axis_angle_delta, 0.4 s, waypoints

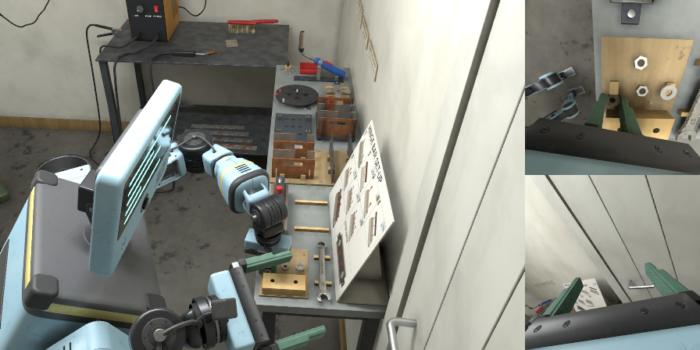R 413 -342 1260, 99 8 -7, 5 -96 -29, 110. L 512 58 839, 0 -1 -100, 83 -56 1, 23. Base. Camera 212 -747 1827, 26 75 -61, 95 -32 1

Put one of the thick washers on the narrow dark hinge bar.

right position: 0.0 0.0 0.0
left position: 0.3 0.6 5.5; rotation: -0.48 0.23 -0.85 0.6; gripper: 0.0
base: 0.0 0.0 0.0
